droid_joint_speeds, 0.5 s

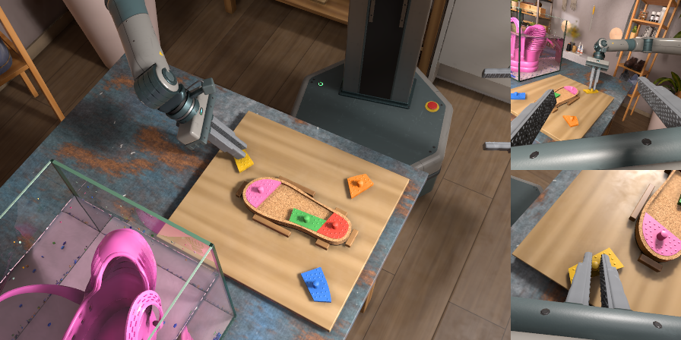R joints 75 50 -89 89 -65 66 -73, 609 -220 44, -12 56 -82, 98 20 0, 13. L joints 15 58 -6 108 -42 62 -44, 531 268 260, 20 -98 -7, -90 -21 38, 128. Torso joints 644. Camera 1275 127 1124, -49 -23 -84, -32 95 -7

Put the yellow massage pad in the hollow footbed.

[0.12, 0.05, 0.03, 0.13, 0.00, 0.02, 0.25, 1.00, 0.00, 0.00, 0.00, 0.00, 0.00, 0.00, 0.00, 0.00, 0.000]
